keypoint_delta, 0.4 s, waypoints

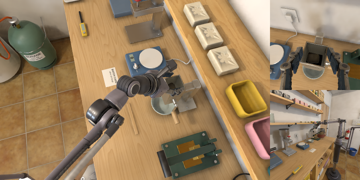R 145 591 285, 68 64 36, 47 0 -88, 60. Camera 867, 1 92 40, 100 -1 0

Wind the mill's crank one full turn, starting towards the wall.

R475498478514488501494509494
